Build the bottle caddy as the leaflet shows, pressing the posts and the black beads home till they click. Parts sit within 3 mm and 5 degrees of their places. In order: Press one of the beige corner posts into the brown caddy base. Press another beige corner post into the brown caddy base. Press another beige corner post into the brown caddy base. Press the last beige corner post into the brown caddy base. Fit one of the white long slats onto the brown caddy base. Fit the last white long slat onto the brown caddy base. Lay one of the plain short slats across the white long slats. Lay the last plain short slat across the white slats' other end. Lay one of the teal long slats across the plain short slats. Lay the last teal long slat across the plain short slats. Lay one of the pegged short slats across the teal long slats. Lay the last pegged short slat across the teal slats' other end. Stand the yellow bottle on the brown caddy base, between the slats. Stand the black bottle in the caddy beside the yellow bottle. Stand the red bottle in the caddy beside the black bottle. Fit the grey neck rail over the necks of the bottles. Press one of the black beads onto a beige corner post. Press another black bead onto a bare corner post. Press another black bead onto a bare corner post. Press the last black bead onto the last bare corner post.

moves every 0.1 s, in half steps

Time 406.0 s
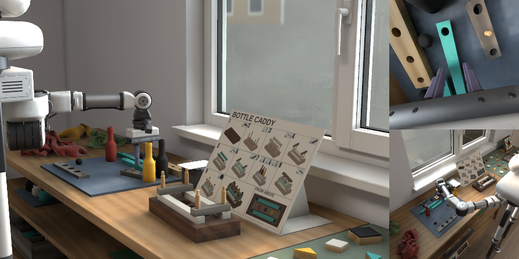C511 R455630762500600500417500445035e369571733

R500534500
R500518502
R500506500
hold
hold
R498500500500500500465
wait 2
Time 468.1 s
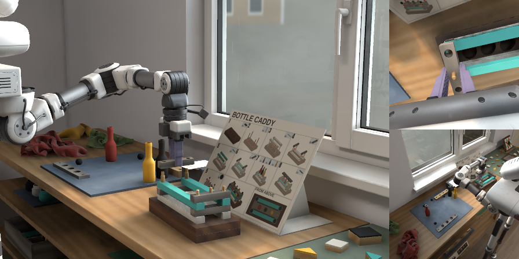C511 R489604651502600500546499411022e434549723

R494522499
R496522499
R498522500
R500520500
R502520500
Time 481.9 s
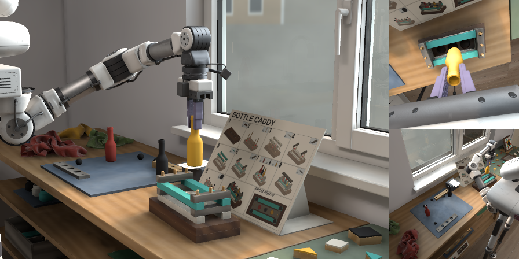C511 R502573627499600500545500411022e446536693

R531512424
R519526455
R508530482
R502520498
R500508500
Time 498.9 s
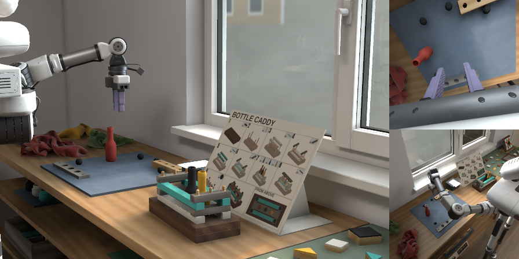C511 R432583777500600499546499411038e350550749

R456508601e495490495
R457516595
R465544577
R475568556
R488566531
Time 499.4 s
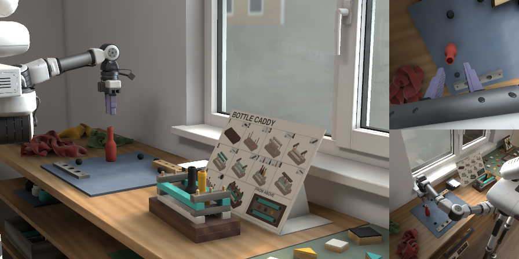C511 R422590798500600499546499411038e349553750

R496546511
R500524500
hold
R502500500
hold
R500502500
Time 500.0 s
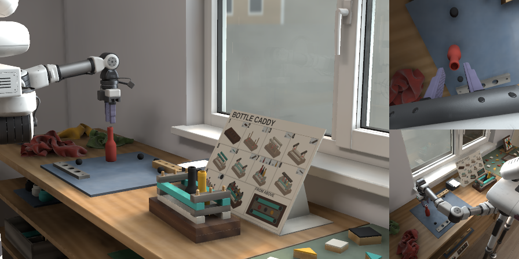C511 R421598801500600500546500411038e348556750

R498514498
R498530498
R498542498
R498548500
R500544500
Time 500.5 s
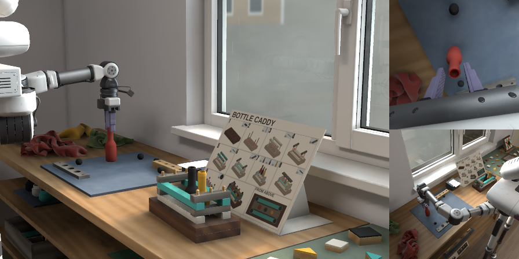C511 R421608801500600500546500411038e347560751

R500536500
R500520500
hold
hold
R500500500500500500462
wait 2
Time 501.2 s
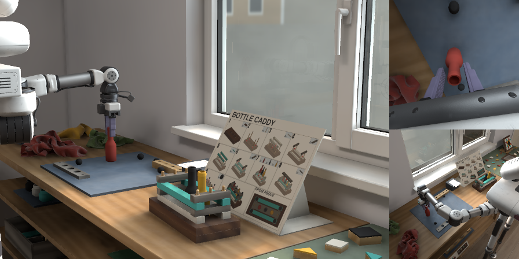C511 R421611801500600500546500411038e346562751

hold
hold
hold
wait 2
R500484500
R501464496
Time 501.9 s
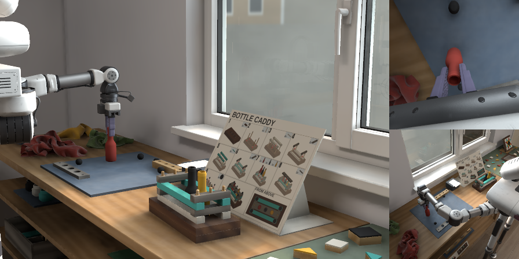C511 R421610801500600500546500411022e346562751

R508440480
R518428459
R529438434
R539458416
R543470405
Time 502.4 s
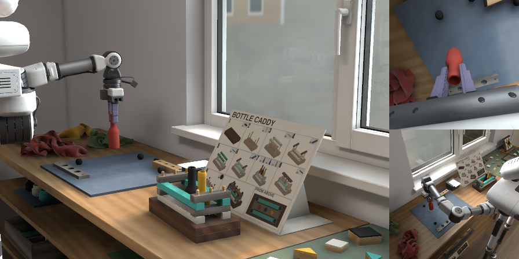C511 R427595788500600500546500411022e347553749

R542474403
R542476403
R544478402
R544480402
R544482402
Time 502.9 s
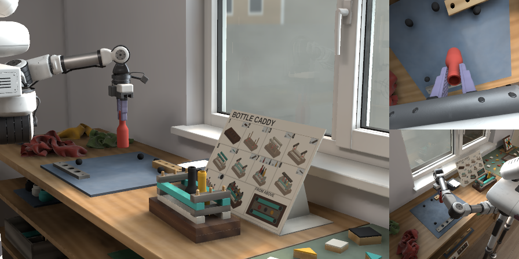C511 R439589762500600500546500411022e351547748

R544482400
R544484400
R544486402e547482500
R544486402
R544486402
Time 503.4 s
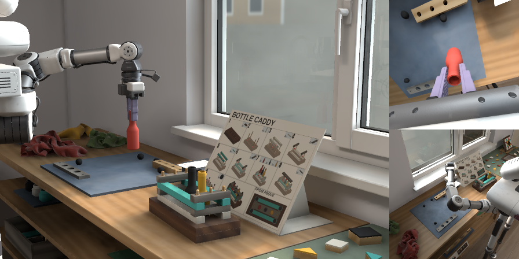C511 R451585736500600500546500411022e362541748

R544486400e567492498
R544486400e576506502
R544486402e577498496
R544486402e579484485
R544484402500500500500e587500485
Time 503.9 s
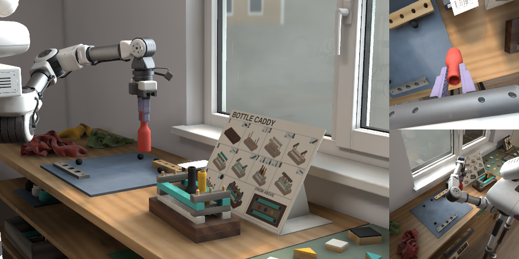C511 R462582712500600500546500411022e382538746

R544486402e590502481
R544486402e585488469
R544486402e589492465
R544486400e592506464
R544486402e588498454
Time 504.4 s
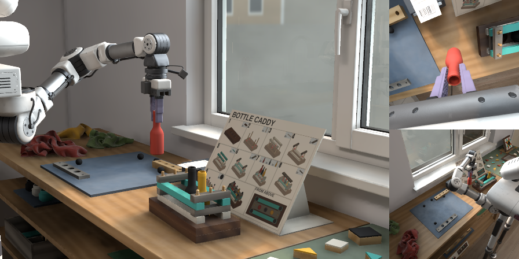C511 R474578685500600500546500411022e406538738

R544486402e578484444
R544484400e583498441
R544486400e587512438
R544488402e579504430
R543488405e566492424
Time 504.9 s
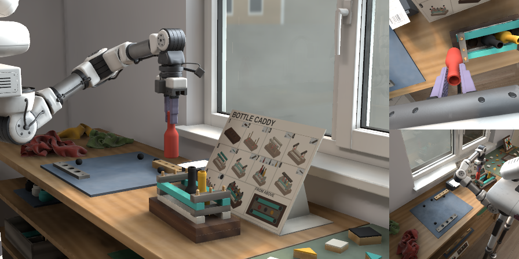C511 R487574657499600500546500411022e429537722

R538496410
R533510425
R523524454
R510530481
R501520496
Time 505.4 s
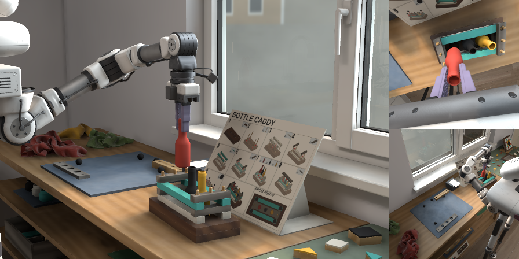C511 R494578640500600500546500411022e439538709

hold
R500500502
hold
hold
hold
R500512500
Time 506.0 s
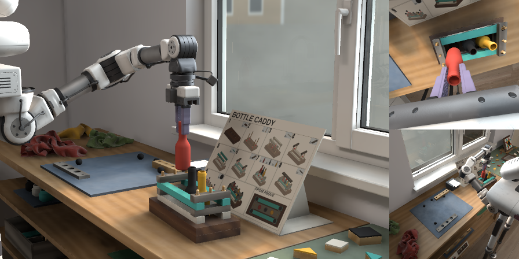C511 R494579640500600499546499411022e439538710

R498530500
R498554500
R500572500
R500578498
R500574500
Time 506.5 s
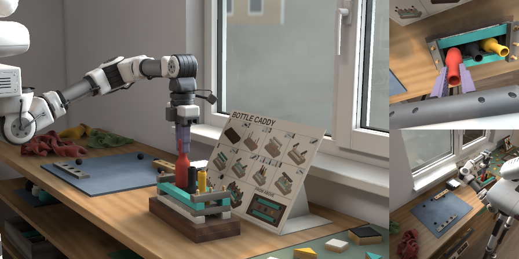C511 R494593640500600499546500411022e440544712

R500558500
R500540500
R500530500
R500524500
R498524500
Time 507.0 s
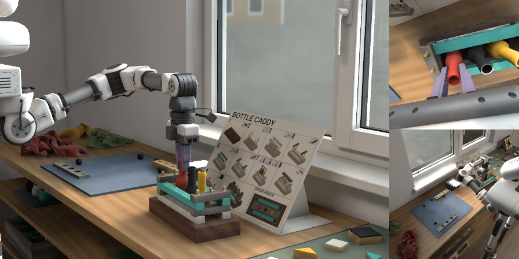C511 R494605640500600499546499411022e441549714

R498524500
R500514500
hold
hold
R502502500500500500514
hold
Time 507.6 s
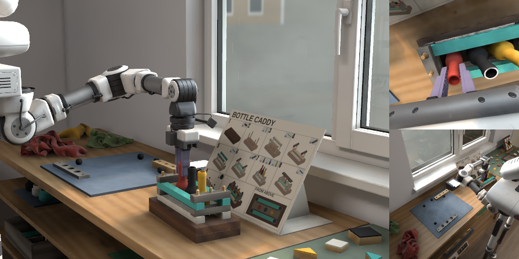C511 R494608640500600500546500411022e442550714

hold
hold
hold
hold
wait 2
R500484500
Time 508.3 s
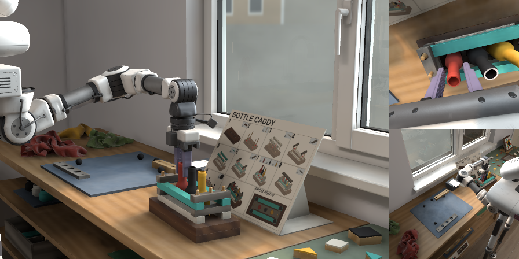C511 R494608640500600499546500411036e442551714

R498464500
R498434500e493478497
R495412505500502500500
R482408520500508500500
R464418541500516500500
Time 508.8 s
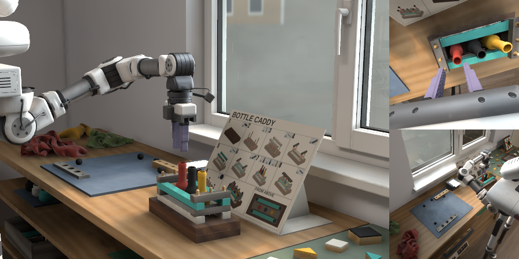C511 R491588643500600499542499409036e438543714

R448448560500522500500
R436480575500526500500
R429504581500530502500
R429514581500532502500
R429520581500530502500e428540575
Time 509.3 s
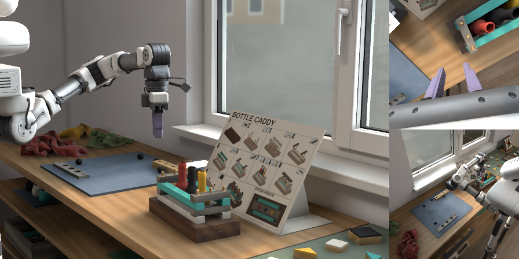C511 R474585663501600499517499402036e422544732

R428520583500530502500
R428520583500530502500
R427520581500530500500e397516555
R429520581500530500500e387508547
R429518581500530502500e379500538
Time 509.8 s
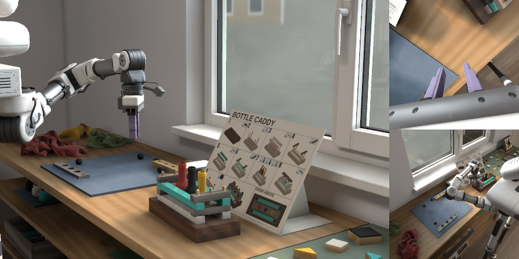C511 R455590685501600500490500401036e397551748

R429518581500530502500e380512532
R429518581500530502500e376506521
R429518581500530502500e369502510
R427518581500530502500e371508501
R429518581500530500500e374516492
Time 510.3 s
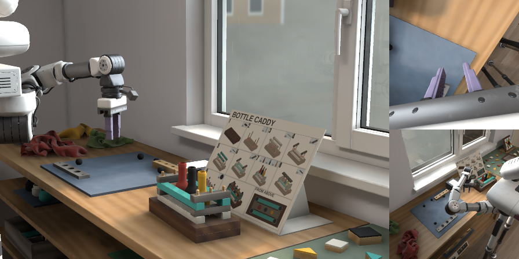C511 R437595704500600500465500406036e363553752

R429518581500530500500e375514482
R429520579500530500500e379504469
R431522578500532502500e388510467
R431526578500532502500e397510461
R433530578500530500500e408526461
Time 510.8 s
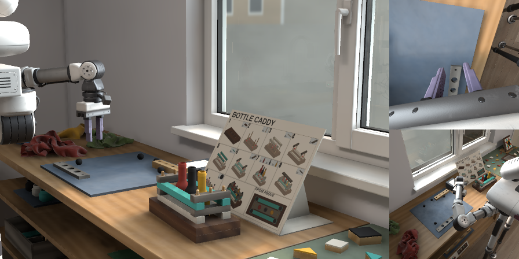C511 R417601728500600499438500421036e331557745

R433532578500530500500e415522457
R433534578500530500500e425518455
R436542575502528500500e436526459
R441554568502528500500e446546467
R454570553502522502500e462552477
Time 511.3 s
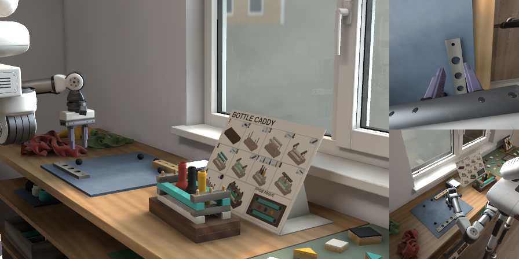C511 R400613747501600500420500440036e312566734

R469580535500514502500
R485568517500508500500
R495546505
R500524500
hold
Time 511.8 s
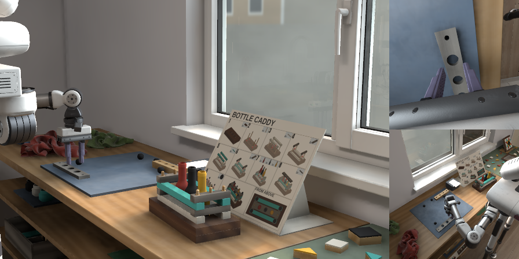C511 R396627750500600500417500444036e308575731

hold
R500498500
R500498500500500500520
hold
hold
hold
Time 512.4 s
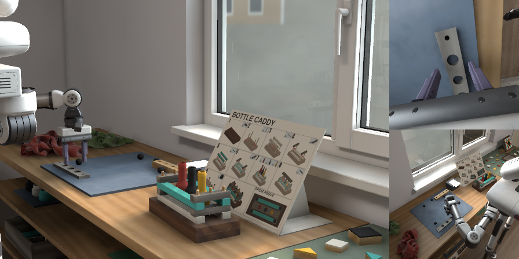C511 R397626750500600500417500444056e308575731

R500504500
R500520500
R502536500
R502540500
R500538500
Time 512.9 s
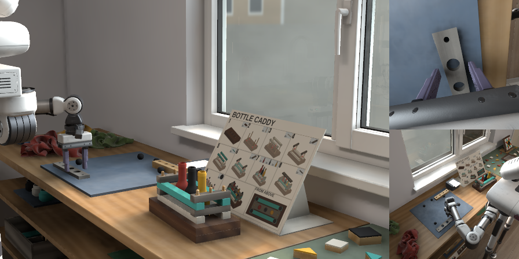C511 R397633750500600500417500444056e308577731

R500524500
hold
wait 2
R500500500500500500460
R500500500500500500460
R500500500500500500460
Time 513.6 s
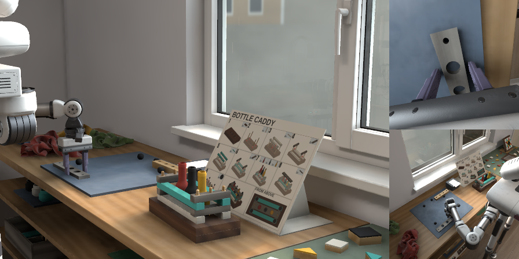C511 R397636750500600500417500444053e308579731

hold
R500500500500500500460
R500500500500500500490
R500500500500500500490
R500500500500500500490
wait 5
R500482500
R503462497
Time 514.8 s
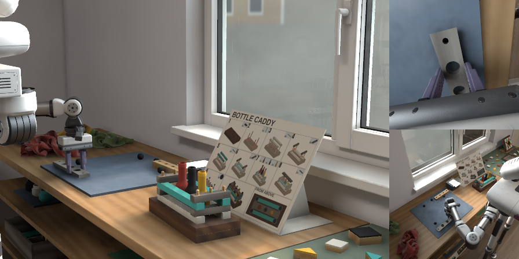C511 R397634750500600500417500444041e308578731

R517440482
R535428464
R556438445500502502500
R571458430
R578470424500502500500
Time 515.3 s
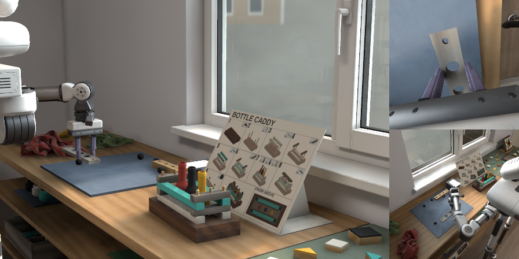C511 R410618737499600500417500445041e318568739

R577472422
R577472422500502498500
R577474422498504498500
R577474420
R576474418500502500500
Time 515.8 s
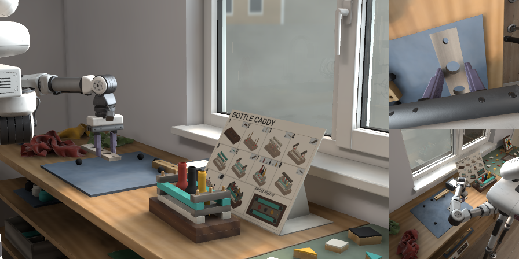C511 R431611716500600499416500446041e344559750

R572474417500502500500
R567474414500504500500
R567476412
R567476410500502498500
R567476412
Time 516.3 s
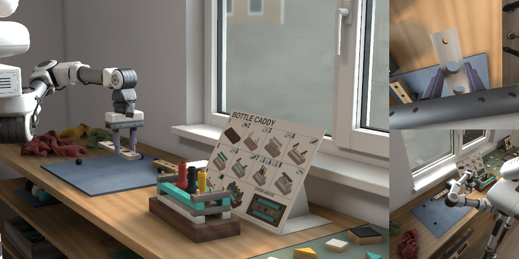C511 R449604693500600500414500448041e377549751

R565474412500502498500
R565474410498504500500e620498470
R567474410e623516465
R567478410500502498500e615504453
R567478410500502498500e601484439
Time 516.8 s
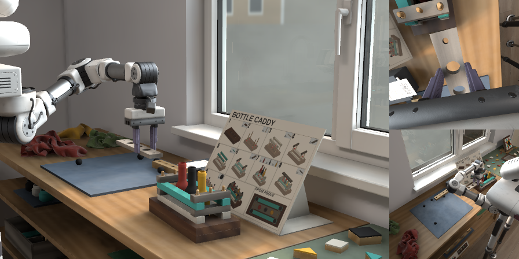C511 R466598671500600499413499450041e409546741

R565478410500504498500
R567480410e595502430
R567484410e597522428
R567486410500502500500
R567486410
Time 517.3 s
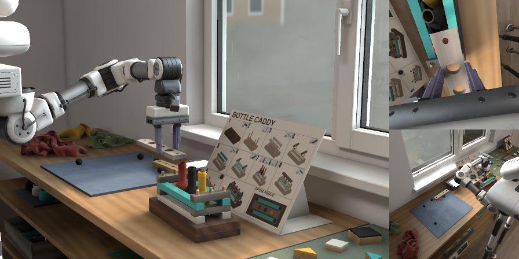C511 R485593644499600499412499452041e434546722

R568486410500504498500
R568488410
R567492412500502498500
R562500417500502498500
R554510429
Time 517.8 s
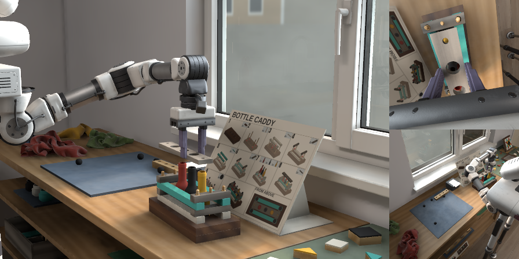C511 R502591621499600499411499454041e449546696

R535524456500502498500
R517532482
R506522499
hold
hold
hold
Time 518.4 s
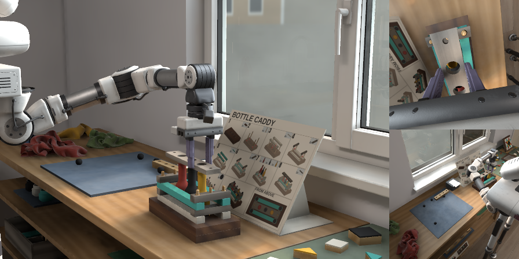C511 R506596617500600499411500455041e453549690

R500508502
R501518504
R500524502
R500524500
R500526500
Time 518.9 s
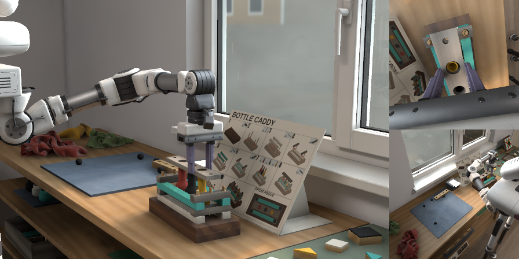C511 R506600617500600499411500455041e453551691

R500526500
R500518500
hold
hold
hold
R500504500
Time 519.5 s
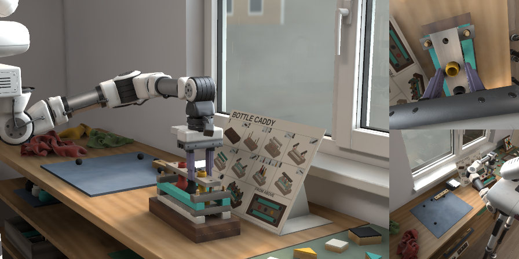C511 R506604617500600499411500455041e453553691

R500510502
R500514502
R500516500
R500518498
R500516498
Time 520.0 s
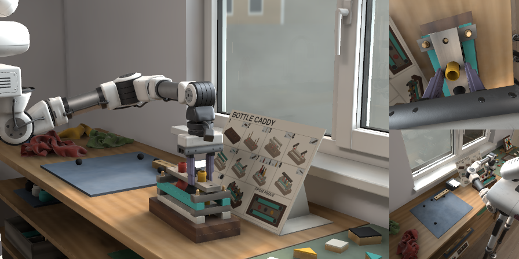C511 R506608617500600499411500455041e454554692

R500510500
hold
hold
R500504500500500500513
hold
hold
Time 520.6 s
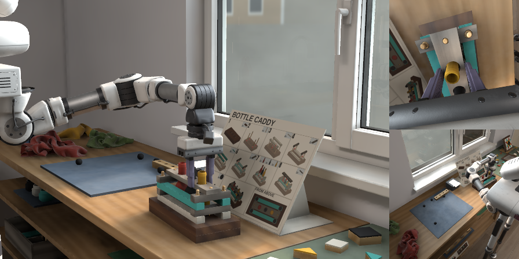C511 R506609617500600499411500455050e454555692

hold
hold
R500498500
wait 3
R500484500
R499466504
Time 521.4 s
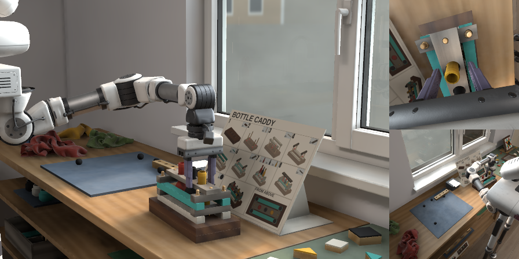C511 R506608617500600499411500455054e454554692

R496444521500502500500
R491432543500504500500
R483448571500508500500
R477474595500510500500
R478492605500508502500
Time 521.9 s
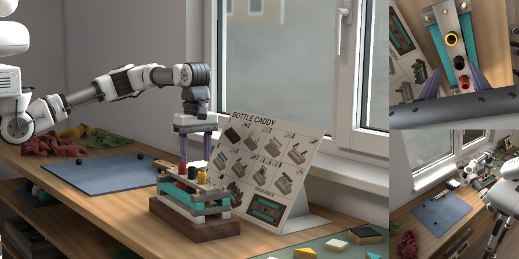C511 R502596632501600499409500459054e447548703

R476498605500508502500
R476506605500510500500
R476510605500510500500
R476514605500510502500
R477516603502508502500
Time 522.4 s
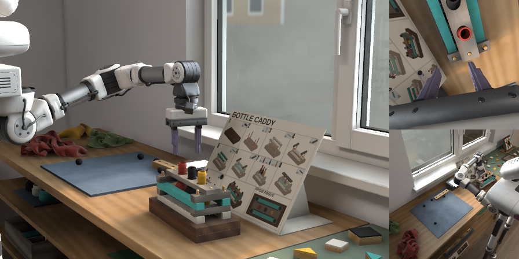C511 R496597660501600498405500467054e433550725

R477520603502508502500
R475520604500510500500
R476518605500510500500
R477516603500508502500
R477518603500508502500
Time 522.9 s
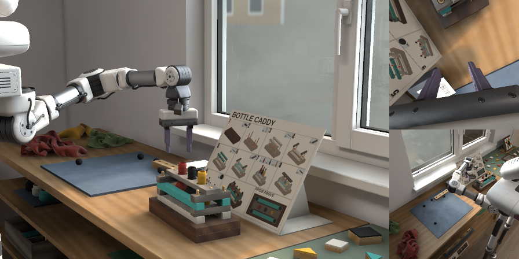C511 R490602685501600499403500475054e416555740

R475518604500510500500
R475518604502510500500
R477518603502508500500
R477518603500508500500
R478518605500510500500
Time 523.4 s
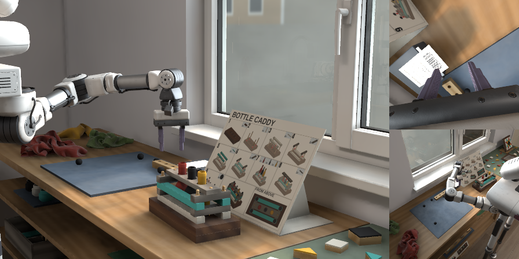C511 R483607715501600499401500484054e399560749

R478518605500510502500e453522518
R477518603500508502500e454522516
R475520604502508500500e454518514
R475518604502510500500e457512511
R477518603500510500500e469514509
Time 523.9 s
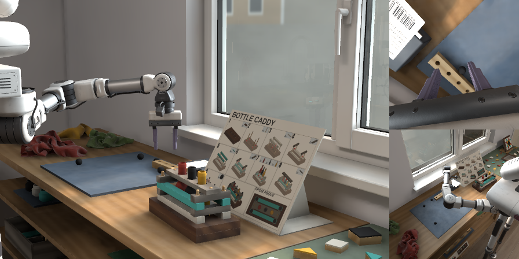C511 R476612743500600500400500493054e387565753

R477518603500508500500e475516507
R476518605502508500500
R476518605502508500500
R477518603502510500500
R479520601502510500500
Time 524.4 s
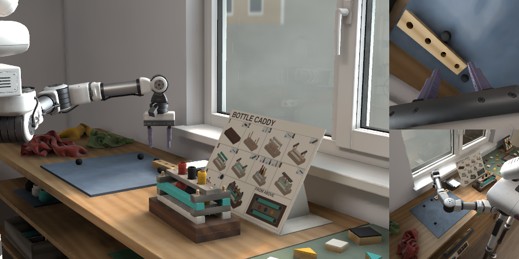C511 R470617771500600500400500501054e382569755

R480526588500508500500
R483534573500506500500
R491538543
R498534517
R501520504502500500500
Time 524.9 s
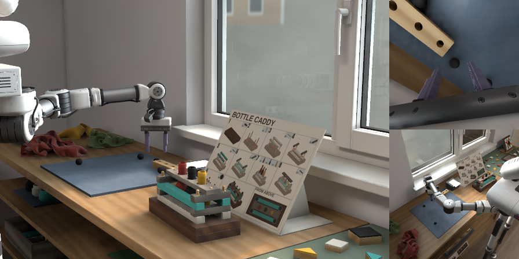C511 R466625787500600499400500506054e382573755

hold
hold
hold
R500514500500500500484
R498528500
